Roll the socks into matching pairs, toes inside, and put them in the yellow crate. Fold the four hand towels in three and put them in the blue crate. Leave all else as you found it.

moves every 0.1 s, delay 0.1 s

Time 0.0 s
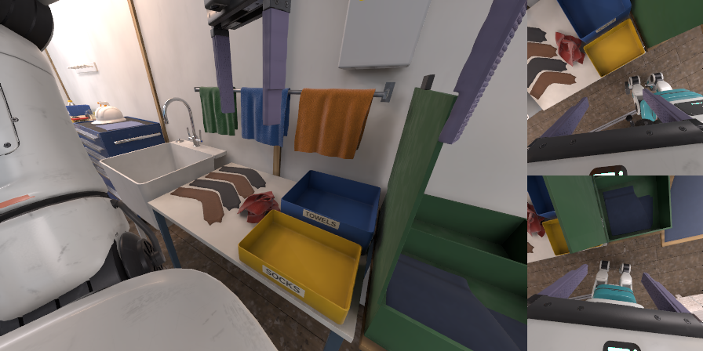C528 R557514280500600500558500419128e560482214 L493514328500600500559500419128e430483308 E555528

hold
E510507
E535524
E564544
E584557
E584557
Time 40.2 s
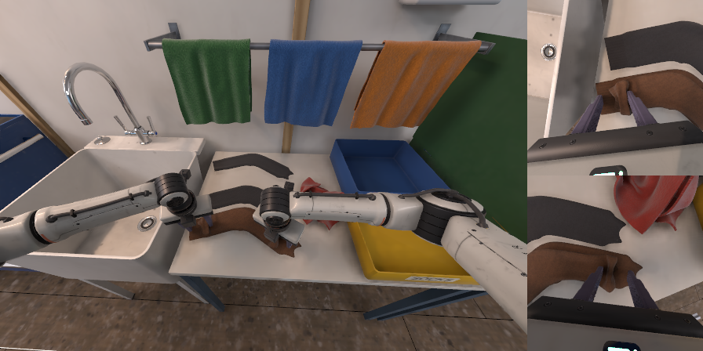C545 R514642317511598517584500446058e581571294 L445642329494598519596500529058e387567273 E500545

hold
hold
hold
R496501503497500502497 L504501502497500499497
R492501505494500504500 L508501503494500498500
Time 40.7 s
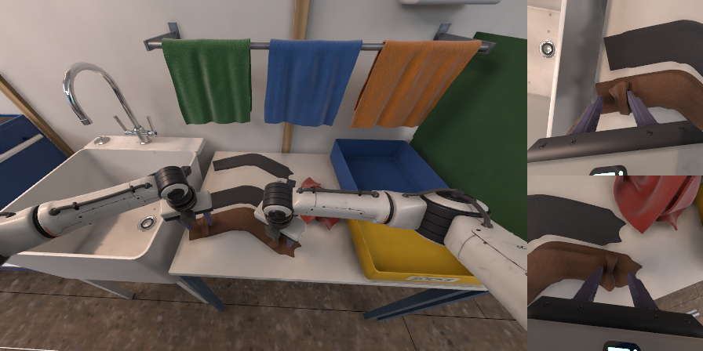C545 R514642317509599514584500446058e582571294 L445642329495599516596500529058e388567274 E500545

R491501506493499504500 L510501503492500498500
R492501506494500504500 L510501502493500498500
R495501504497500503497 L507500502496500498497
L502500501
R500502500500500500497 L500502500500500500497
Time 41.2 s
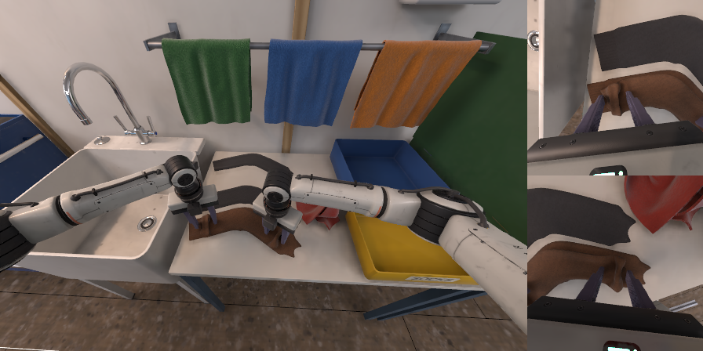C545 R510642319503600504585500447052e580571294 L450642330499600505596500529052e393568279 E500545

R500504500 L500504500
R500505500500500500497 L500505500500500500497
R500504500 L499506500
R500504500500500500497 L500506500500500500497
R500505500 L500505500
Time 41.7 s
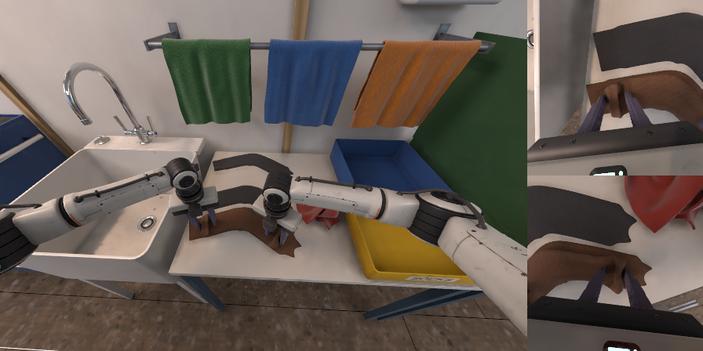C545 R510644319503600504584500446043e580572294 L449645330498600505596500529043e394569278 E500545

R500503500500500500497 L500503500500500500497
hold
R500501500500500500497 L500501499500500500497
hold
R500501500500500500497 L499501500500500500497
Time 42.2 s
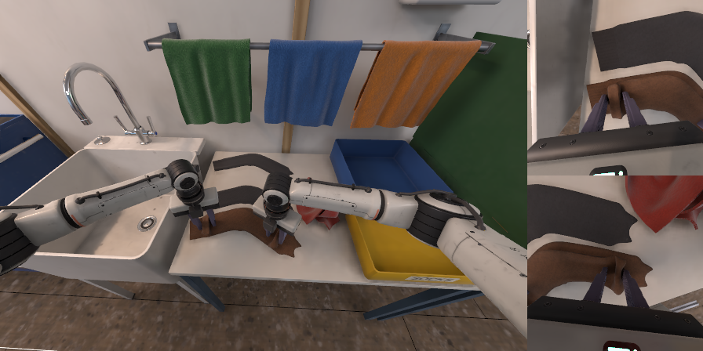C545 R510645319503600505584500446037e580572294 L450645330499600505596500529037e394569278 E500545

hold
R501500500500500500497 L500501500500500500497
hold
R500501500500500500497 L499501500500500500497
hold
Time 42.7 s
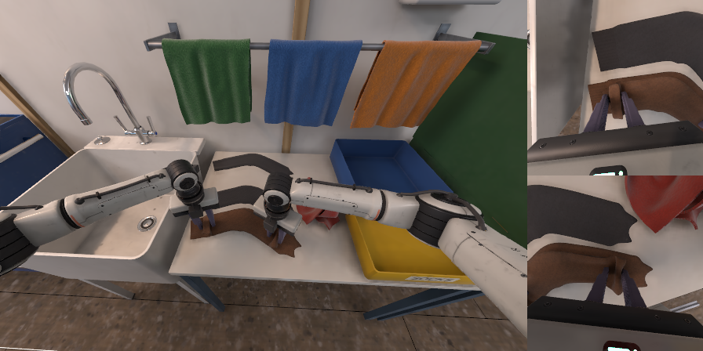C545 R510645319502600505584501446028e580572294 L450645330499600505596500529029e394569278 E500545

R500501500499500499497 L500501500500500500497
R500501500499500499490
R500501500500500500500
R501502500500500500510 L499502500
hold
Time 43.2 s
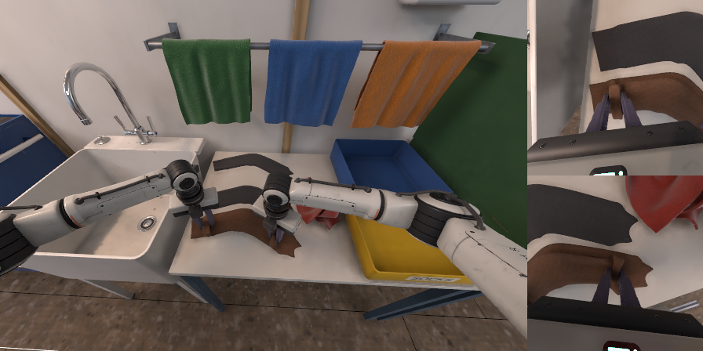C545 R510645320503600505584500446019e580572294 L450645330499600505596499529026e394569278 E500545

hold
L500502500499500501503
hold
L499502500500500500500
hold
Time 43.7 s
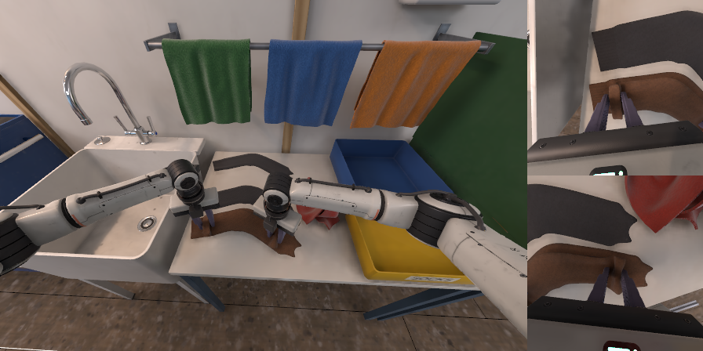C545 R510646319503600504584500446028e580572294 L450645330498600505596500529029e394570279 E500545

L500502500500500500497
hold
hold
R504502497500500500540 L494501498500500500540
R508501494500500500540 L489501497500500500540e492495496
R511501492500500500540 L487502496499500501540
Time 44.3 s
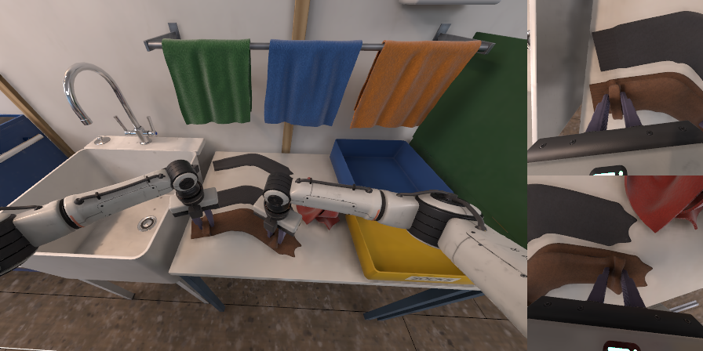C545 R511646319503600504584500446029e581573293 L449645330499600505596500528026e393569278 E500545

R511502493500500499540 L488502496499500501540
R507502496500500499540 L493501498500500500527
R502501499500500500527
R500501501
hold
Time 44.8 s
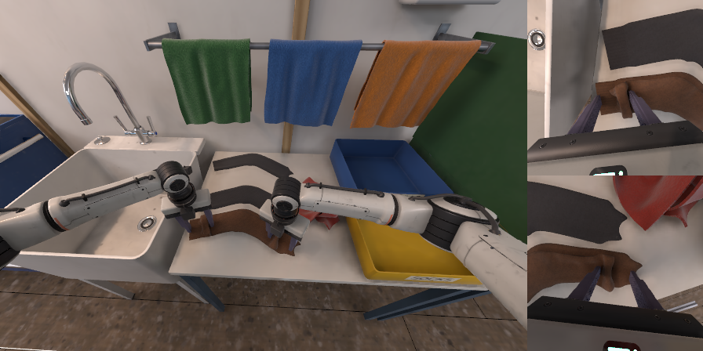C545 R515645316502600505585501447069e585573292 L444645329499600505596500528066e390568276 E500545

R500501501
hold
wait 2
R499496501 L500496500
R499492502 L501491500
R499494502 L501493501
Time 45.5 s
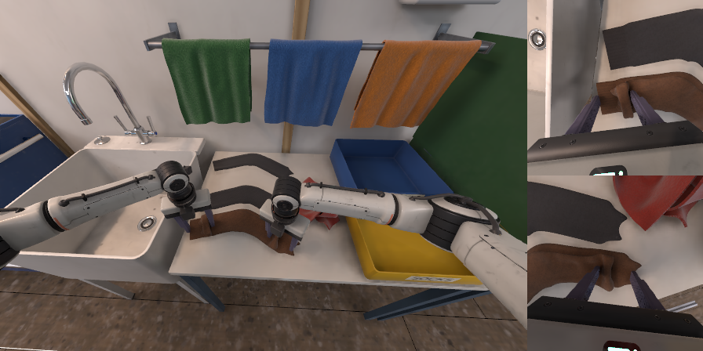C545 R515645316502600505585501447072e585572292 L444645328499600505596500528072e390567276 E500545

hold
hold
hold
R497500502500500500460 L506499501500500500460
R494500504500500500460 L511499503500500500460
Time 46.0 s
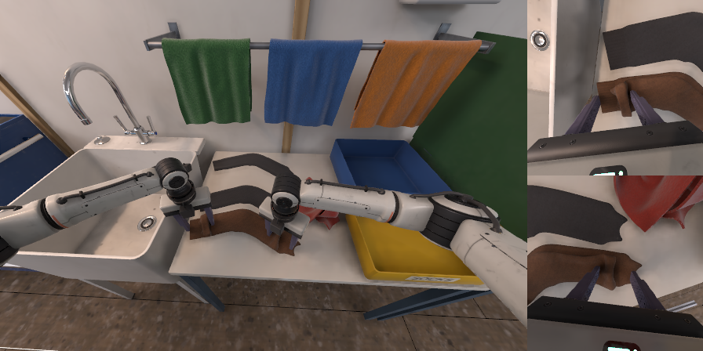C545 R515643317503600505585500447072e585572292 L445643329499600505596500529072e390567276 E500545

R493501504500500500460 L512500504500500500460
R494501504500500500460 L511501503
R496501502500500500469 L507500502
L502500501500500500463
R500500500
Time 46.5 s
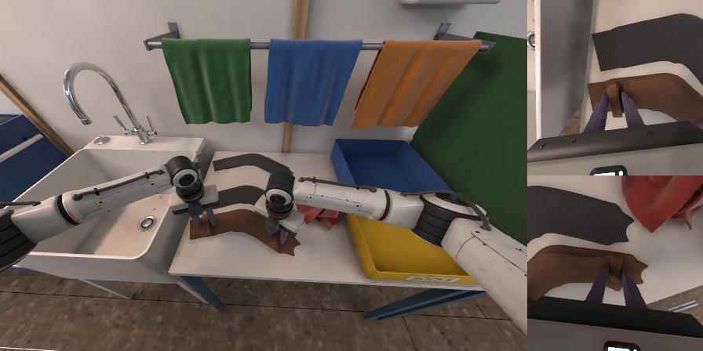C545 R512644318503600505585500447031e582572293 L450643330498600505596500528032e394568279 E500545

hold
hold
hold
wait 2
R500500500500500500497 L500500500500500500497
R500500500500500500496 L500500500500500500508
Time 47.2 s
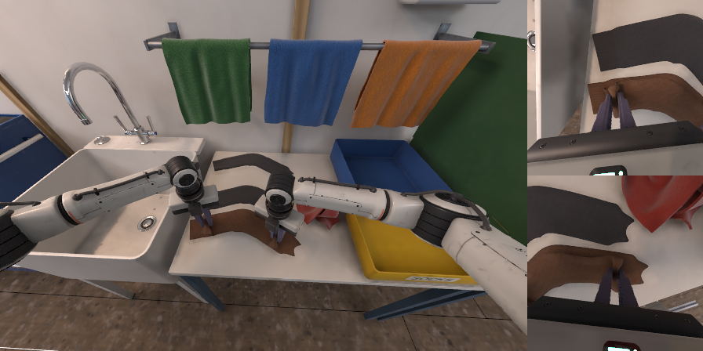C545 R512644318503600505585500447014e582572293 L450643330499600505596500528014e394568279 E500545

R500500500500500500508 L500500500500500500497
hold
R500500500500500500497
hold
L500500500500500500497
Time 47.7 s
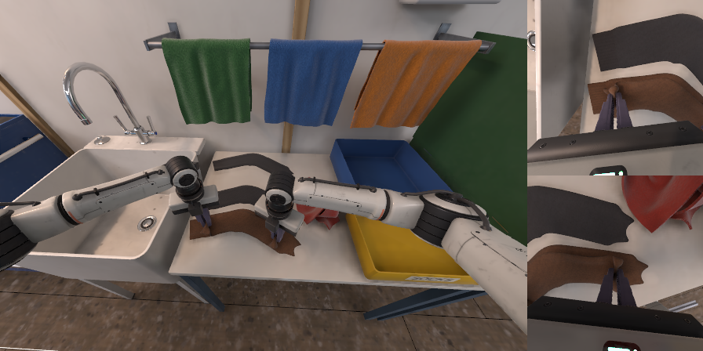C545 R512644318503600505585500447009e582572293 L450643330499600505596500528007e394568279 E500545

R500500500500500500508
R500500500500500500508
R500500500500500500497
R500500500500500500497
L500500500500500500508
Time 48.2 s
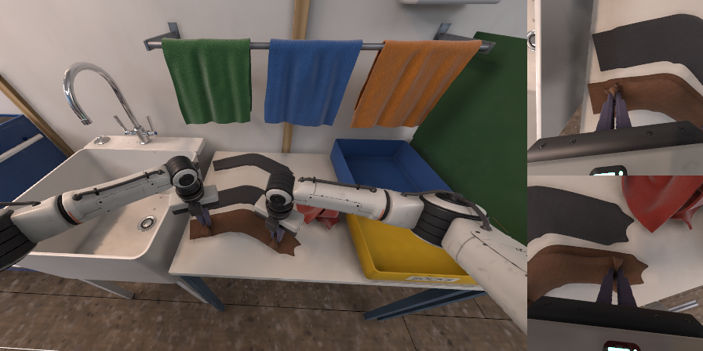C545 R512643319502600505585500447010e582572293 L450643330499600505596500528005e394568279 E500545

hold
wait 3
L500500500500500500508
hold
hold
R500494500503500498500 L501494500503500501500
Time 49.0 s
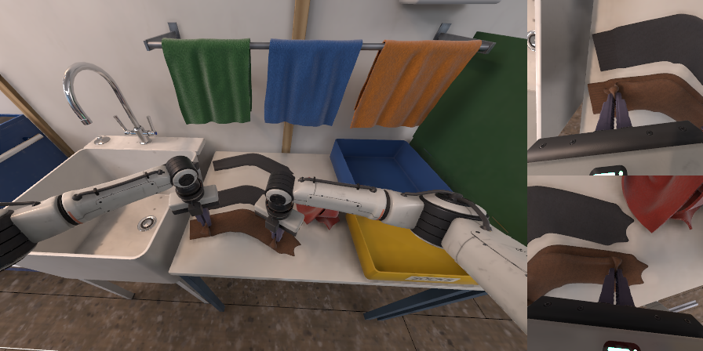C545 R512643319502600505585500447005e582572293 L450643330499600505596500528005e394568279 E500545

R499488501505500496500 L502488501507500502500
R498485501506500495500e492490507 L502486501508500502500
R498485502507500496500 L502486500507500502500
R497486502506500496500 L503487501507500502500
R497487502506501496500 L504487501506500502500
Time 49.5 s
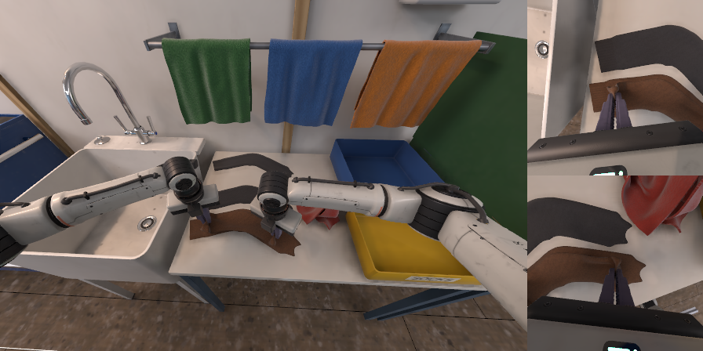C545 R511637319508599514585500447005e579569296 L451637331496599516596500528005e392566278 E500545

R496487502506500496500 L504487501506500502500
R496488503505500496500 L504488501506500502500
R498492502503500498500 L502493501504500501500
hold
L500500500
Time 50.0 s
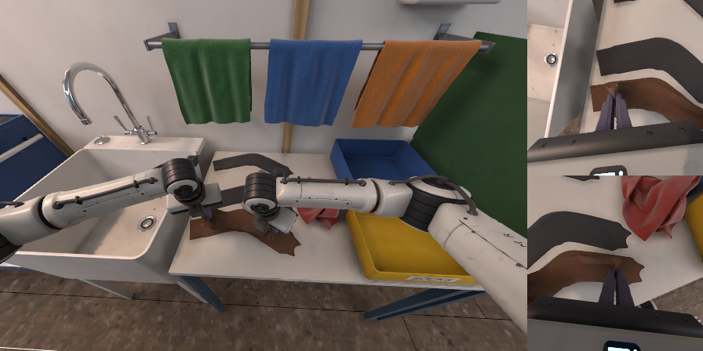C545 R509631320515596523584500446005e574566298 L453631331492596527596500528005e391565278 E500545

hold
hold
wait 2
R500501500503500506500 L499503500497500507500
R500502500505500513500 L497505499493499513500
R501502499506499516500 L497504499492499516500e528497522
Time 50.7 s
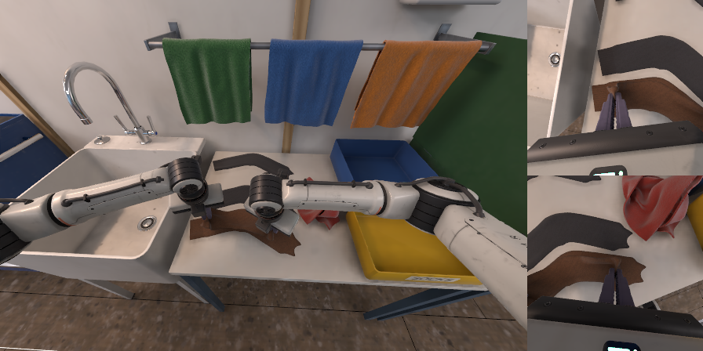C545 R509631320508596526584507447005e577566297 L453632331486596523596507528005e394565280 E500545

R501501500507499516500 L497504499493500516500
R500501499507500516500 L496505499493500515500
R500501499506500515500 L497505499493499514500
R500500500504499510500 L502506500496499510500
R500500500503499505500 L506509501499500506500
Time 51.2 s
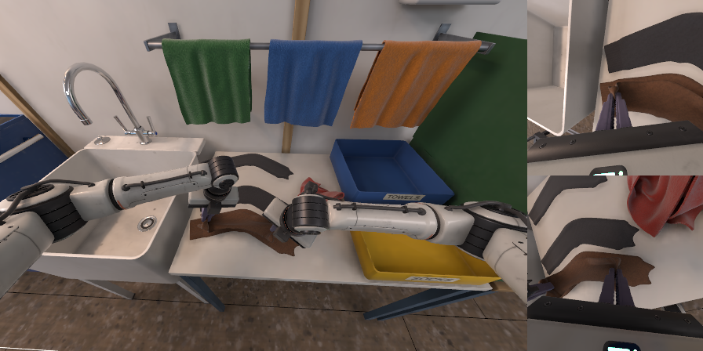C545 R510632320481591537578537450005e596571288 L451634330459591509589537527005e410566291 E500545

R500500500502500503500 L507510502499501503500
R500500500501500502500e505498498 L507510502499500502500
R500500500501500501500 L509509503500500502500
L511508503
L511507503
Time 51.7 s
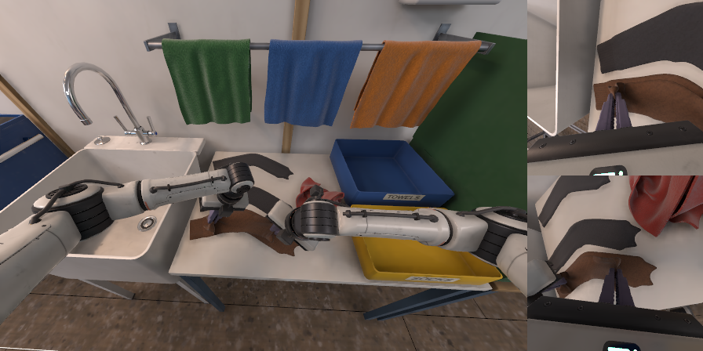C545 R509632320476589540577542452005e600571285 L455640332454588508587543526005e419568293 E500545

L510506503
L511505503
L511504503
L511503503
L510503503500500499500
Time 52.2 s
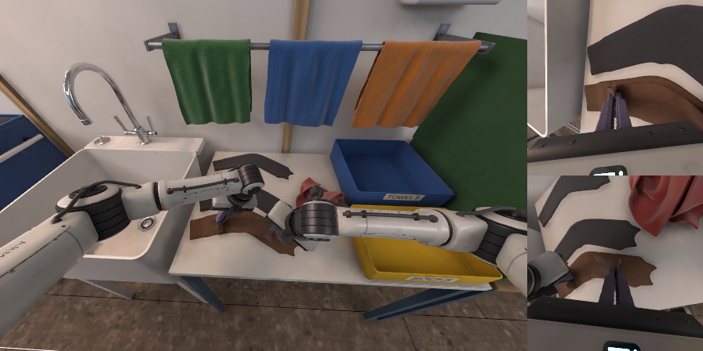C545 R509632320477589540577542452005e600572285 L461642334454588508587543526005e426570294 E500545

L506502502
hold
L501501500
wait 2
L497496499
L494492498
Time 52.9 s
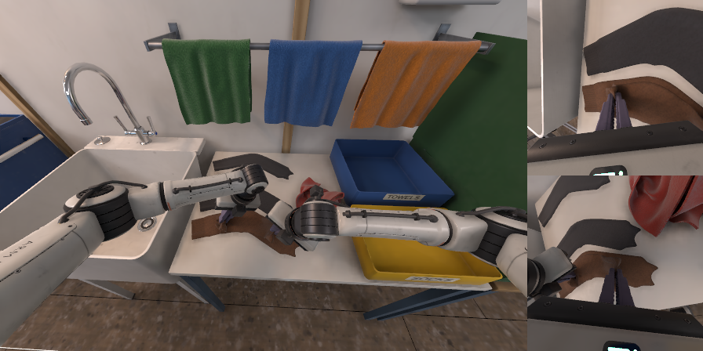C545 R509632320477589540577542452005e600572285 L463643334454589508587542526005e428570295 E500545

L493490498
L492490498e492492502
L490491497499500502500e494488504
L487493495499500504500e494486504
L487493494499500504500e494485504
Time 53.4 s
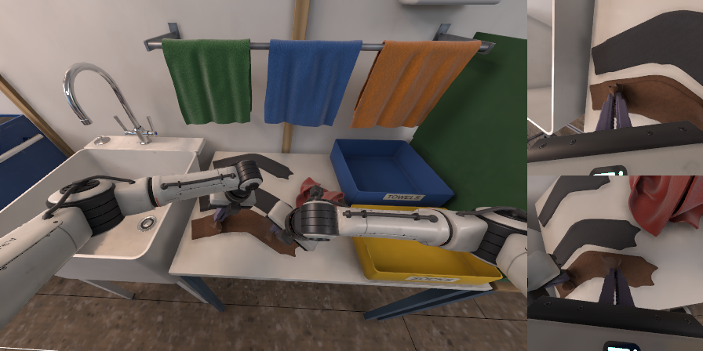C545 R509632320477589540577542452005e600572285 L459638333454588508587543526005e423567295 E500545

L487493494499500504500e494484504
L486493494498499504500e495483504
L487494494498499503500e495485503
L493496496499500502500e496491501
hold
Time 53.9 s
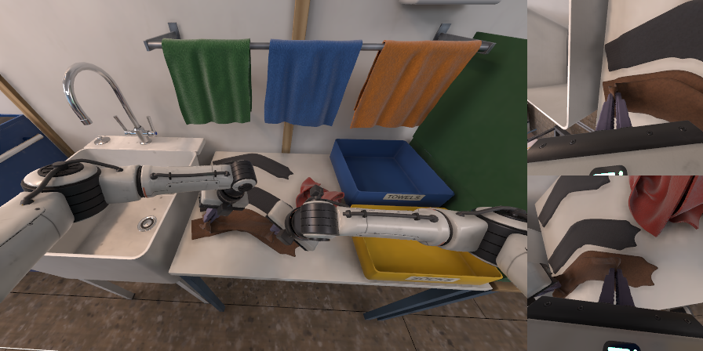C545 R509632320477589540577542452005e600571285 L452634329448585506583549525005e420558297 E500545

hold
hold
hold
hold
L500500500500500500540
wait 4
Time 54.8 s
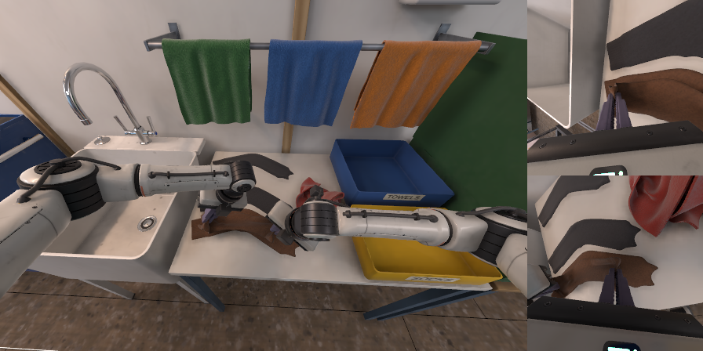C545 R509632320477589540577542452005e600572285 L451634329447585506583550525005e420557297 E500545

hold
hold
hold
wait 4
L495500499502500493500
L491498498504500486500
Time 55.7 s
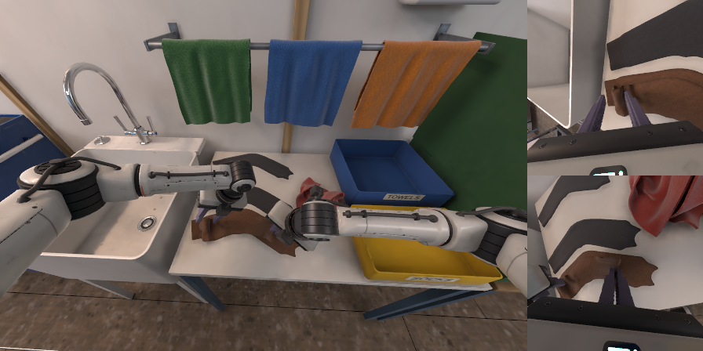C545 R509632320477589540577542452005e600572285 L451634329447585506583550525045e420557297 E500545

L489497498504500484500
L490497498504500484500
L491498498505500483500
L490498497505500483500
L490497497504500484500
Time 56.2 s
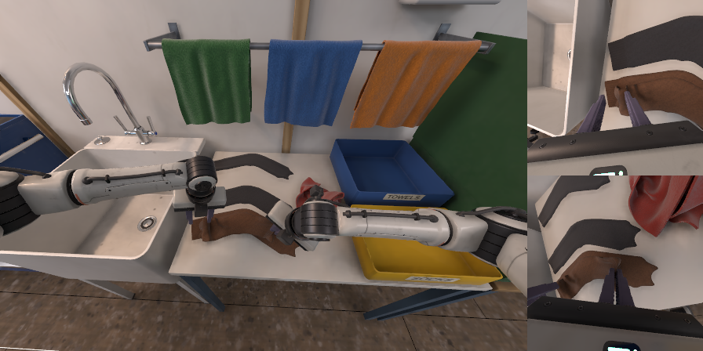C545 R509632320476589540577542452005e600572285 L446633328474596514594521528045e397555286 E500545

L490497498504500485500
L491499498506499486500
L491501498507499487500
L491502498508499487500
L492502497508499488500
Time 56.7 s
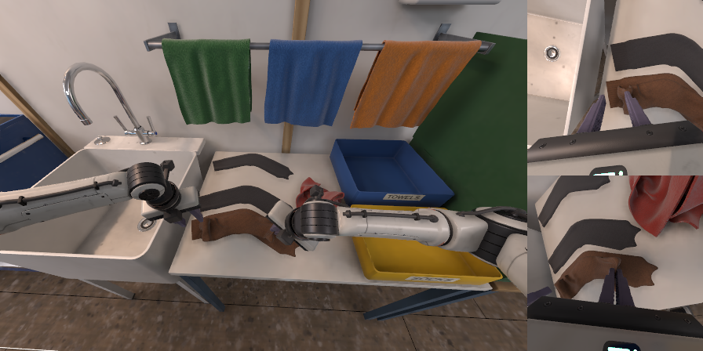C545 R509632320476589540577542452005e600572285 L441632327502597525595491529045e378554268 E500545

L492501497508499488500
L492501498508499487500
L491501498508499488500
L492501498508499489500
L496501498505499493500
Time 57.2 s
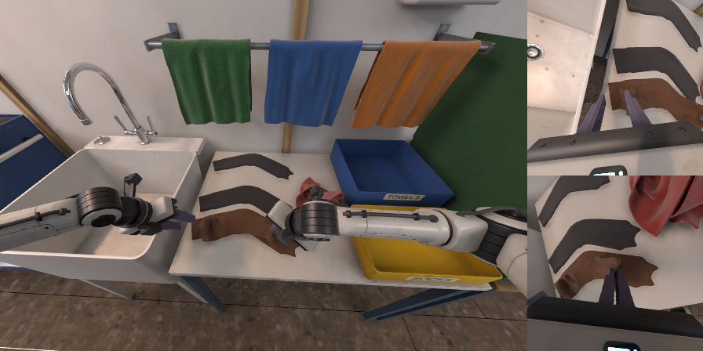C545 R509632320476589540577542452005e600572285 L436633325523589540589464527045e368551249 E500545

hold
L500500501
hold
L500501501499500500481
L503505502496501503500
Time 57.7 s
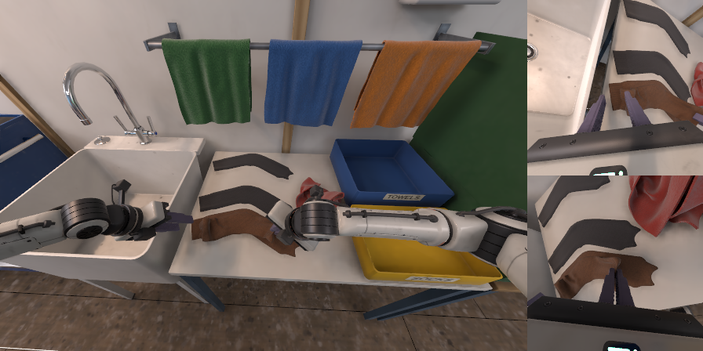C545 R509632320477589540577542452005e600572285 L435633325528585544587458526045e367550244 E500545

L506509504492502506500
L507511506490503507500e512505531
L507511505490503508500e514505532
L507511505491502508500
L507511504491502507500
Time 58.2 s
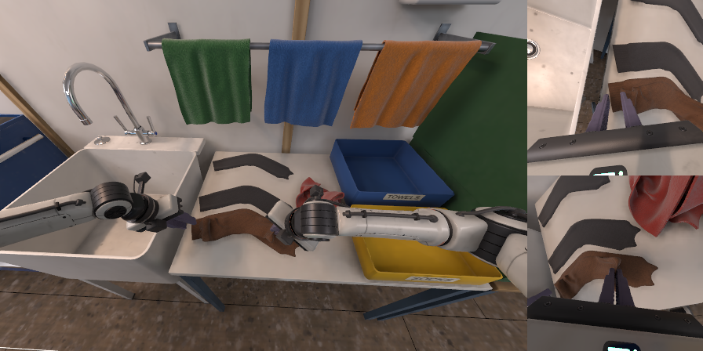C545 R509632320477589540577542452005e600572285 L438637327520593531592471528026e372553257 E500545

L507509503
L507507501
L506507499500500501500
L506506500
L507505501
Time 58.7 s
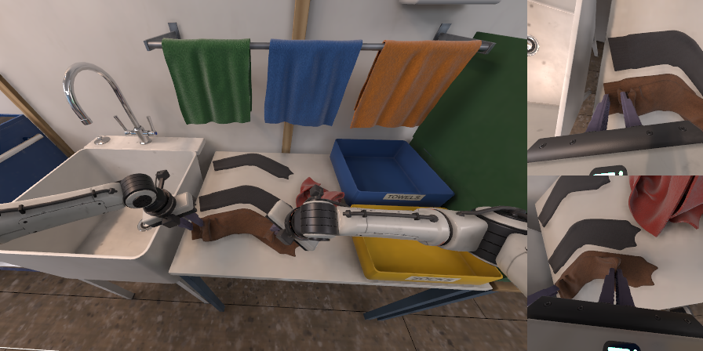C545 R509632320477589540577542452005e600571285 L442642328515596523594479528026e377556266 E500545

L508503501
hold
L501500501
hold
hold
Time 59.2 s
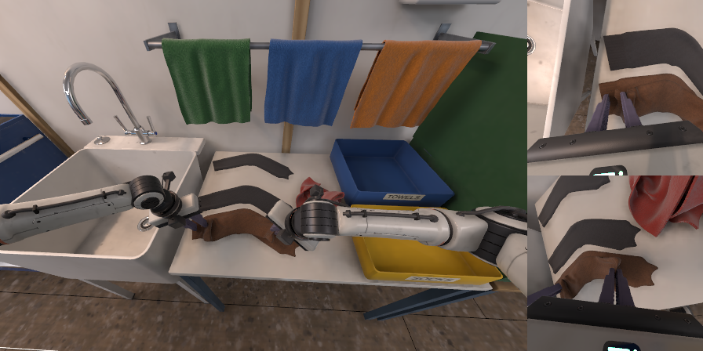C545 R509632320477589540577542452005e600571285 L444644329514596523594479528026e379558268 E500545

L501500500500500500497
hold
L502500501
hold
L501500501
L501501501500500500497
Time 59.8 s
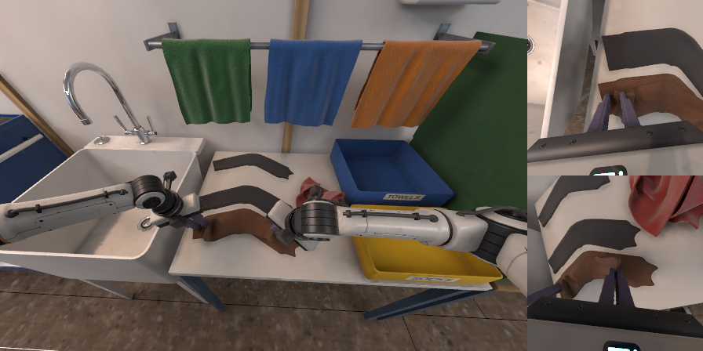C545 R509632320477589540577542452005e600571285 L445644329514596522594480528023e379558268 E500545

L502501500
L502500500500500500497
L501500500
L501500501500500500497
L502501501
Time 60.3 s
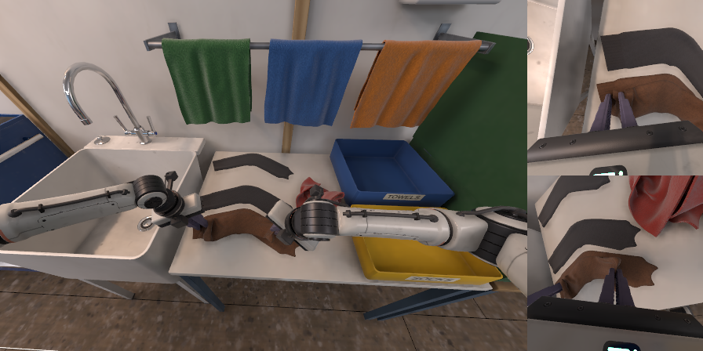C545 R509632320477589540577542452005e600571285 L446644329514596522594480528014e380558269 E500545

L502501501500500500497
hold
L500500500500500500497
hold
L500500500500500500497
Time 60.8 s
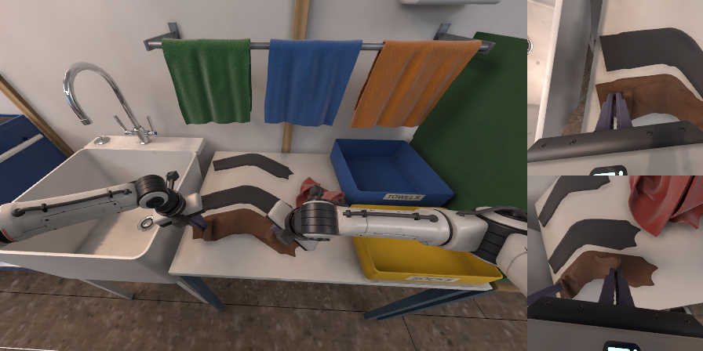C545 R509632320477589540577542452005e600571285 L446644330514596522594480528007e380558269 E500545

hold
hold
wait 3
L496497501
L493494502500500501500
L492493503499500502500
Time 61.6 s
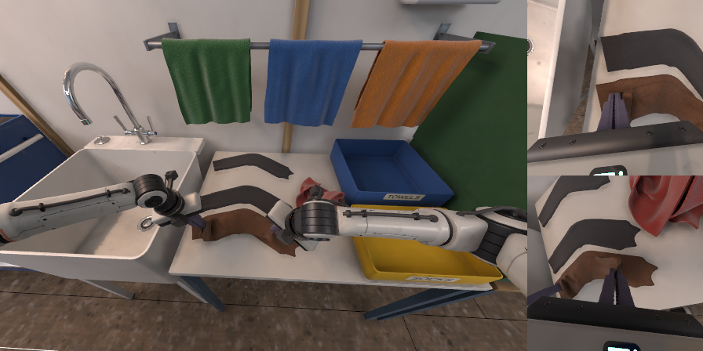C545 R509632320477589540577542452005e600571285 L445643330514596522594480528002e380558269 E500545

L491495503499500503500
L488498501
L486500500499500502500
L485502500499500502500
L486502500500500502500
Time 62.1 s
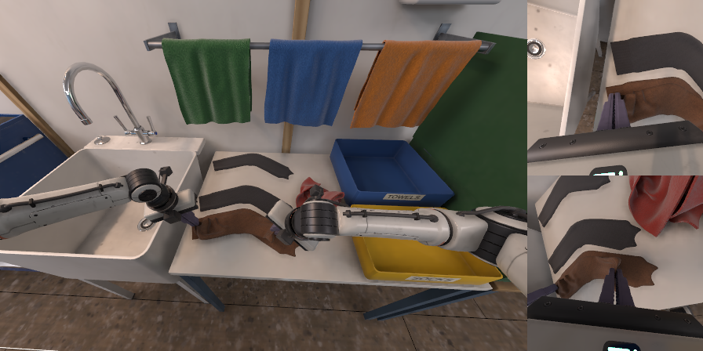C545 R509632320477589540577542452005e600571285 L439642331510597521595484528002e379556268 E500545

L491501499500500502500
hold
hold
hold
R500500500496500496500 L501501500
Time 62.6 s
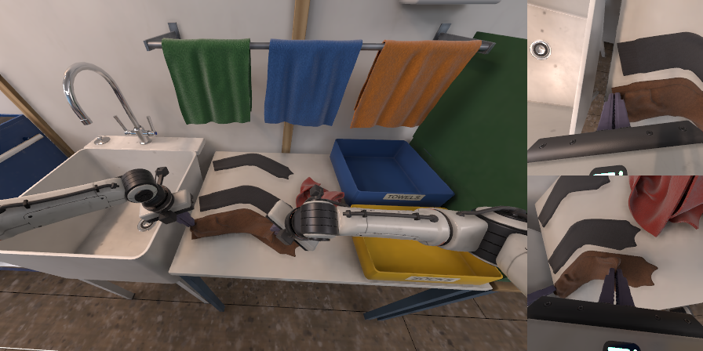C545 R509632320477589540577542452005e600571285 L436642330508597521595486528002e378556267 E500545

R500501500492500491500
R500501501490500490500 L500502500
R500500500490499489500 L500502499
R500500500491499489500 L501502499
R500500500491500490500 L501502499
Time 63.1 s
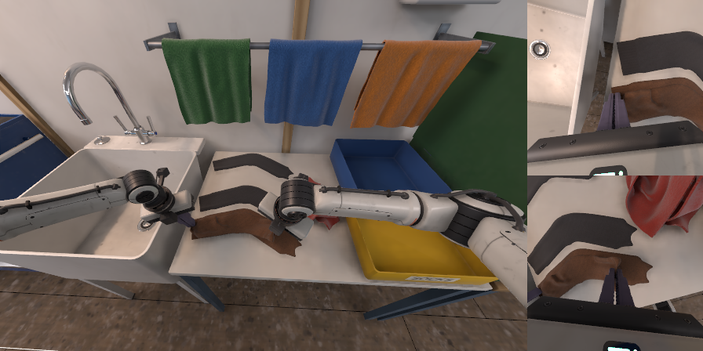C545 R509632320492596525583521448005e591569292 L436643330508597521595486528002e378556267 E500545

R500500500490500490500 L501502499
R500500500490499489500 L501502499
R500501500491499488500
R500501499492499488500
R501501499492498489500e472492507
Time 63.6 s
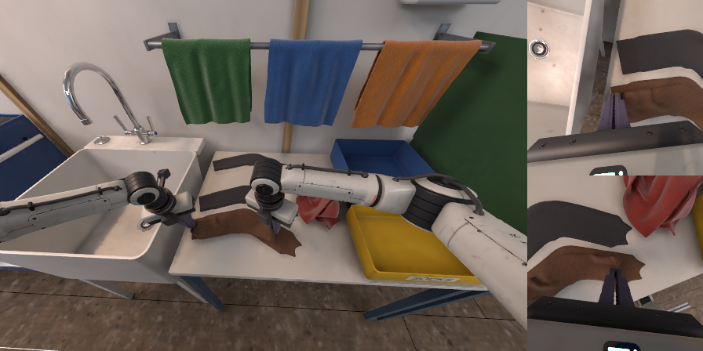C545 R510633320513599507585493447005e576565298 L437644330508597521595486528002e378557267 E500545

R501501500492498489500
R500501500492498488500
R500501500492498488500e468492503
R500501500492498488500e466486503
R500501500492498489500e466487501
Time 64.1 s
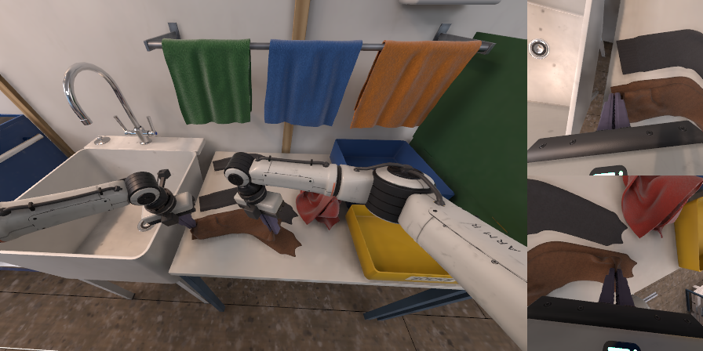C545 R510633320535593493582465454005e558562300 L437644330508597521595486528002e378557267 E500545

R500500500493498489500e466492497
R501500500493498489500
hold
R500501500499500498500
hold
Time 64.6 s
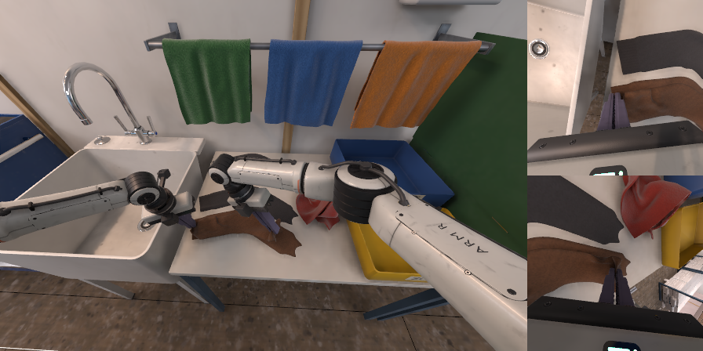C545 R510634320551585484575447461005e542559298 L437644330508597521595486528002e378557267 E500545

hold
hold
R501503499501500501500
R502506498501500502500
R503508498501500502500
R502508499501500502500
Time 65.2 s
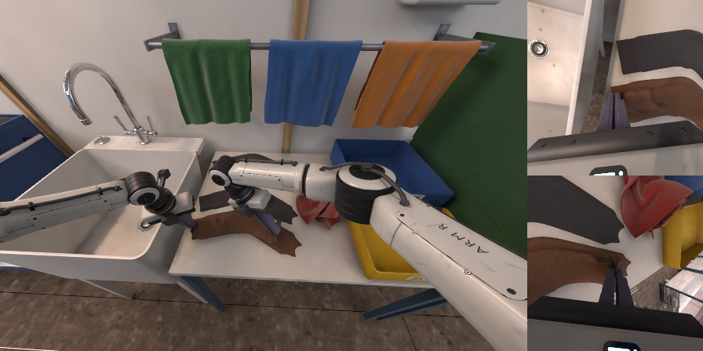C545 R510635319550585484576448460005e543559299 L437644330508597521595486528002e378557267 E500545

R499508500501500504500
R497507502502500505500
R496506503503500505500
R494506503502500505500e504498502
R493506505502500504500
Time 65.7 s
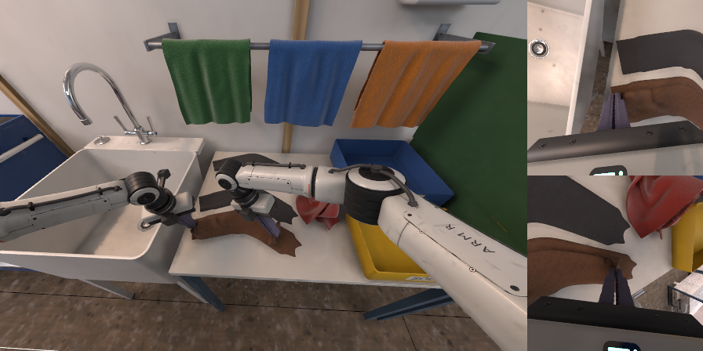C545 R510639320543589488579456459005e547561299 L437644330508597521595486528002e378557267 E500545

R491505507502500504500
R493503504
R498500501501500501500
R500500500
hold
